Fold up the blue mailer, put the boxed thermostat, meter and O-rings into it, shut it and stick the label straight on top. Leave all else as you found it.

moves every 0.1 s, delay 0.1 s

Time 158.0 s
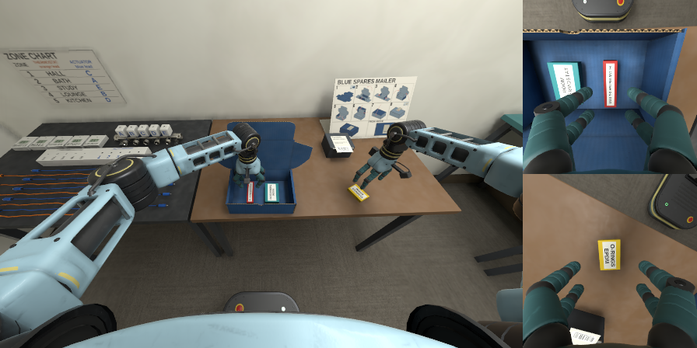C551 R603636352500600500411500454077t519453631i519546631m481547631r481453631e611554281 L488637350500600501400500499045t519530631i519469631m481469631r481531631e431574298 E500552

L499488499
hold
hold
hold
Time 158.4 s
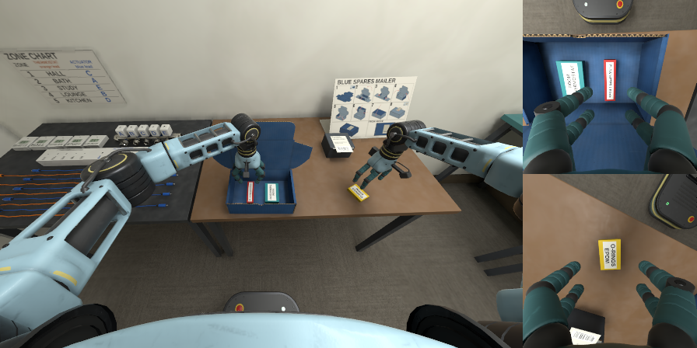C551 R603637352500600500411500454077t519453631i519546631m481547631r481453631e611554280 L487632349500600500400500499045t519530631i519469631m481469631r481531631e430571299 E500552

hold
hold
R498498499 L498499499
hold
hold
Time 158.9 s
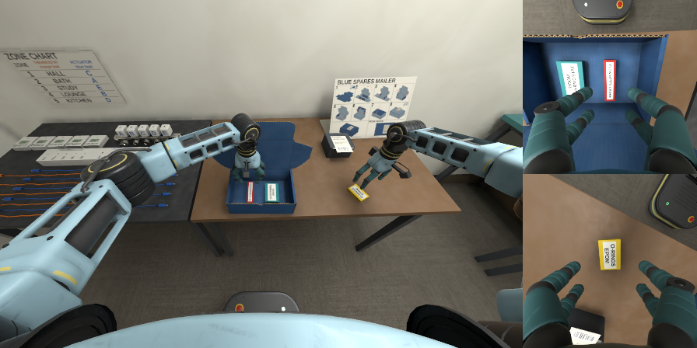C551 R603636352500600500411500454077t519453631i519546631m481547631r481453631e611554280 L487632350500600500400500499045t519530631i519469631m481469631r481531631e430571299 E500552

hold
R498516498500499500500t500505500i500496500m500496500r500505500
R497534497500498500500e490512511
R497547497i500496500m500496500
